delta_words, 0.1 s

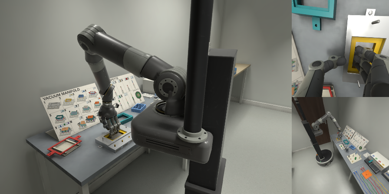R -260 623 1116, -7 100 5, 78 9 -62, 25, tips 0 4 158, 30 54 179, 0 53 178, -30 62 180. Base. Camera 1467, 0 34 94, 100 1 0

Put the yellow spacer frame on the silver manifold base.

R right 5 up 21 away 11 tipaway 1 ccw 1 tipright 1 open 63t500440518i500497498m500502499r500494498 B500500500
